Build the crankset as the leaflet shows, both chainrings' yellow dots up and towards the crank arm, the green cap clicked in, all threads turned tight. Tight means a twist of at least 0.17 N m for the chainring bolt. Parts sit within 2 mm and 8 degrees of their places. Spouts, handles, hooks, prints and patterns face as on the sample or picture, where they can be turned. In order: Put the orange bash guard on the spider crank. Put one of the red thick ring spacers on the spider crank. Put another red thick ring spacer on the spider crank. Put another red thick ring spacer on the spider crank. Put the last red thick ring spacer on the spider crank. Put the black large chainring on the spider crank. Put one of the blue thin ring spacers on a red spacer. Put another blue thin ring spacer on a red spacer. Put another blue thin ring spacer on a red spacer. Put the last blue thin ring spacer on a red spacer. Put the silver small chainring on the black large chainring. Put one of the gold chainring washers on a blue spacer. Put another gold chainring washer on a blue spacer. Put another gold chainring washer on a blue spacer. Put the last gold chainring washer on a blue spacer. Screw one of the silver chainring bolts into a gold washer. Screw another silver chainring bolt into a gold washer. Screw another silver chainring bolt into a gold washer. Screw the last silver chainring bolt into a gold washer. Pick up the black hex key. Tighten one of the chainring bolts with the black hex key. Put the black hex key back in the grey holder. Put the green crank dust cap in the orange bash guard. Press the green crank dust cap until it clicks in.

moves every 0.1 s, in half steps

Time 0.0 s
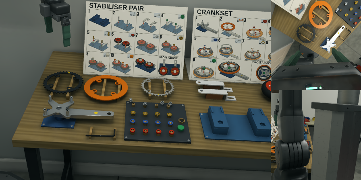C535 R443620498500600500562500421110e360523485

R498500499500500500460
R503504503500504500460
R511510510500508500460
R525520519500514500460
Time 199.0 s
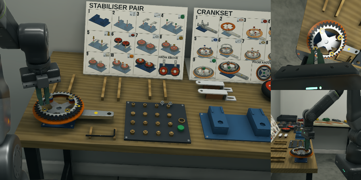C535 R436659460500600500592500540009e426528403

R498504499
hold
hold
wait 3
R503500499
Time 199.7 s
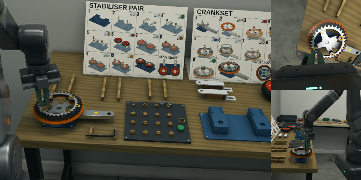C535 R436660460500600500592500540009e426528404

hold
hold
hold
R501504498
R501510498
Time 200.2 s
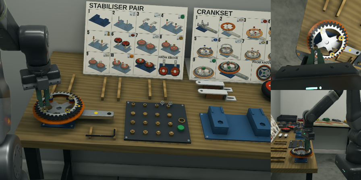C535 R436660460500600500592500540009e426528404

R501512498
R501510498
R501510498
R499508497500506500500
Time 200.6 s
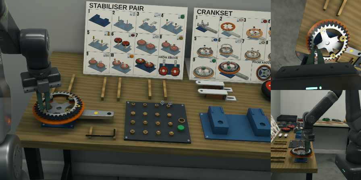C535 R436663459500600500592500540009e426529407

R499504497500544500500
R501500498500584500500
R499500497500600500500
R499500497500604500500
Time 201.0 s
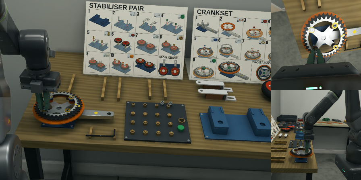C535 R436663459500600500598500479009e425529407

R499500497500604500500
R500500500499604502500
R500500500499604502500
R500500500500604500500
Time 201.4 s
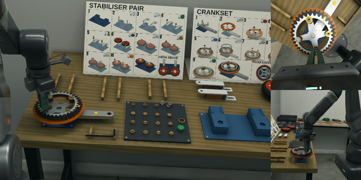C535 R436663460500600500553500415009e425529407

R500500500500604500500
R500500500500604500500
R500500500500604500500
R500500500500604500500
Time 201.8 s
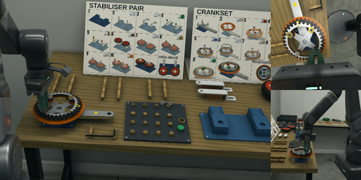C535 R436663460500600500477500403009e425529408

R500500500500604500500
R500500500500604500500
R502500501500604500500
R502500501500596500500
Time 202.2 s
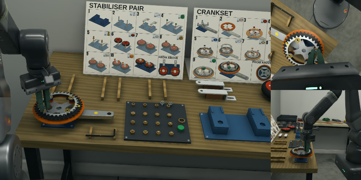C535 R436664460500600500415500448009e425529408

R500500500500560500500
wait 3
R500500500500500500510
hold
hold
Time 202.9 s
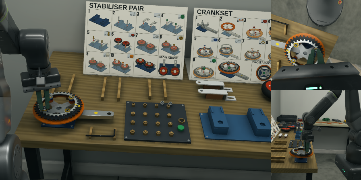C535 R436664460500600500407500464009e425529408

hold
hold
R501500498
R501500498502476501500
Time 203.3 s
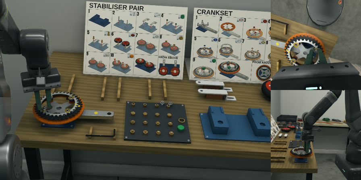C535 R436664460500600500407500464019e425529408

R501500498500432500500
R501498498500402500500
R501498498500394500500
R501498498500392500500
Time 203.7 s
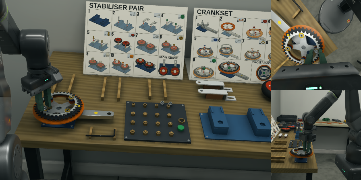C535 R436664460500600500448500415019e425529408

R499500497500392500500
R499500497500392500500
R501498498500392500500
R500498500500394500500
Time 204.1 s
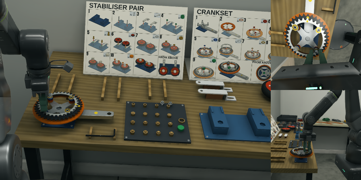C535 R436664460500600500528500404019e425529408

R500500500500394500500
R501500498500392500500
R501498498500392500500
R501498498500392500500
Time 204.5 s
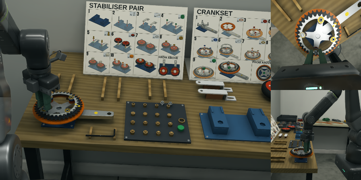C535 R436663460500600500589500454019e425529408

R501500498500392500500
R501500498500392500500
R499498497500392500500
R498498499500394500500
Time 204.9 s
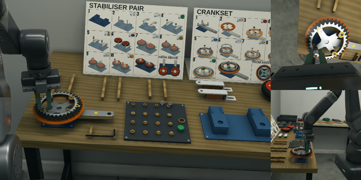C535 R436663460500600500594500535019e425529408

R500500500500394500500
R501500498500392500500
R501498498502392501500
R501498498502392501500
